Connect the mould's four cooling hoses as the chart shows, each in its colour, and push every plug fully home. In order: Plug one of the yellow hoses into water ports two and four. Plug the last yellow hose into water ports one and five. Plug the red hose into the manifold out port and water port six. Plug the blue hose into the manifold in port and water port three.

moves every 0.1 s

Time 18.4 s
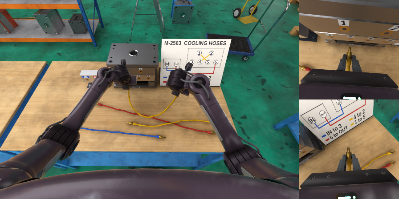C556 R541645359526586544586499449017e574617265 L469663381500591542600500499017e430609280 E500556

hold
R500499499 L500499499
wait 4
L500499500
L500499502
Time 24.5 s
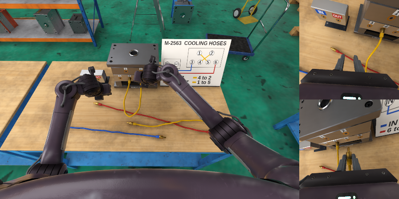C556 R488647377475582551596529499017e562606285 L436652357494589545599499515028e423621252 E500556

R498502522 L452498474501492501500
R501500512 L463498479500494501500
R502499504 L476499486500496500500
L489499493
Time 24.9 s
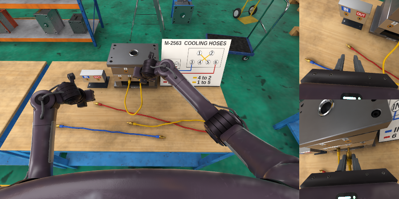C556 R488648384475582551595530499017e559603289 L419652348489589545597499524028e421622244 E500556

L497499497e494498501
hold
hold
hold
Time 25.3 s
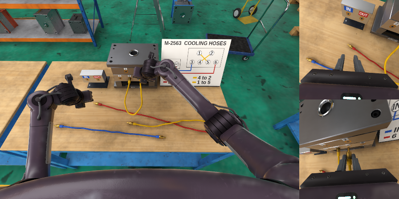C556 R488648384475582552595530499017e559603289 L418652347489589545597499525028e420621243 E500556

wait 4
R502499499
L502498499
hold
hold
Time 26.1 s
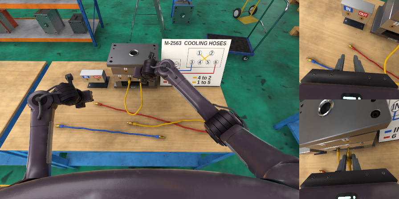C556 R488648384475582551595530499017e559603289 L418652347489589545597499525028e420621244 E500556

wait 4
R501499499
R501499501
R501499503
R501499504
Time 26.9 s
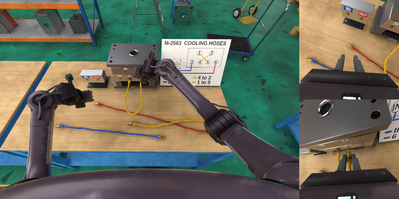C556 R488648385475582551595530499017e559602290 L418652348489589545597499525028e420621244 E500556

R501499504
R500498503
R501499503
R501499503
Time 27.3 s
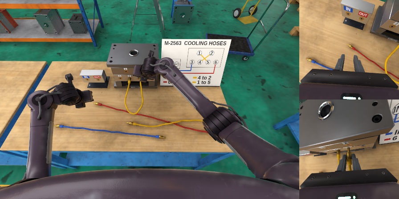C556 R488648387475582551595530499017e558601291 L418652347489589545597499525028e420621244 E500556

R501499503
R501499504
R501499504
R501498504
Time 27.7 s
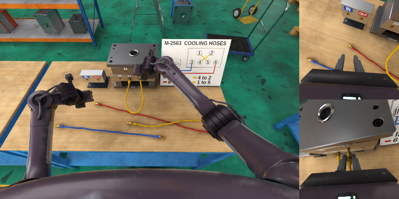C556 R488648389475582552595530499017e556599292 L418652347489589545597499525028e420621244 E500556

R501499504
R501500505
R502499505
R502499507
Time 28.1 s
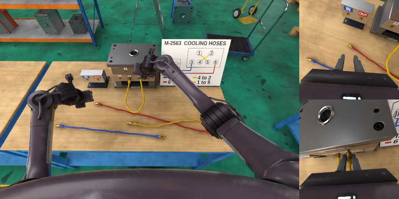C556 R487648391475582551595530500017e555598294 L418652348489589545597499525028e420621244 E500556

R502500507
R502499507
R502499509
R501499511
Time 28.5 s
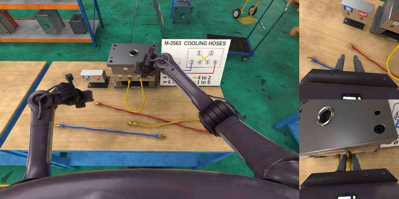C556 R488648394474583550596530500017e553596296 L418652348489589545597499525028e420621245 E500556

R501499512501501501500
R501500500500500500500
R501499498501500500500
hold
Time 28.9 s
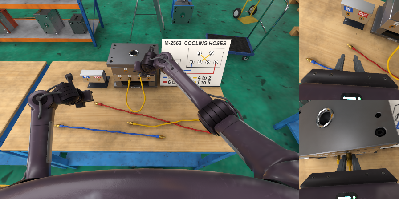C556 R488648394475583550595530499017e553596294 L418652348489589545597499525028e420621244 E500556

hold
R501499499
hold
hold
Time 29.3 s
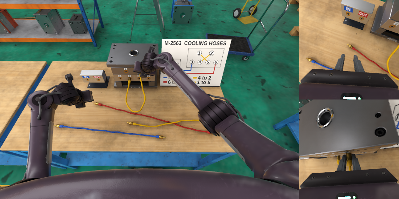C556 R488648394474583550595530500017e553596295 L418652348489589545597499525028e420621244 E500556

R501499498501501501500
R501499497
hold
hold
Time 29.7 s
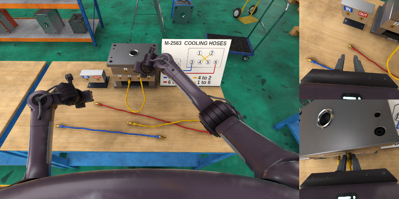C556 R488648393474582551595531499017e554597294 L418652347489589545597499525028e420621243 E500556

R501499497500500500515 L501498498500500500504
hold
hold
hold
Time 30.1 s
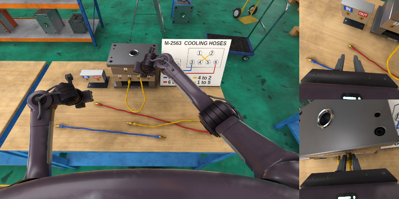C556 R488648393474582551595531499017e554597294 L418652347489589544597499525028e421621243 E500556

hold
hold
R502499498
R503492495
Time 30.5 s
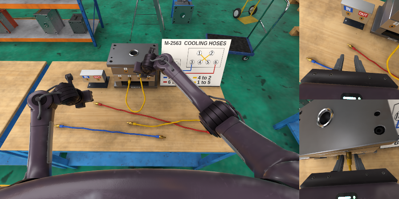C556 R488648393474582551595530499032e554597294 L418652347489589545597499525032e421621244 E500556

R506484488
R508481474
R508482459
R516487453500503499500 L508497497
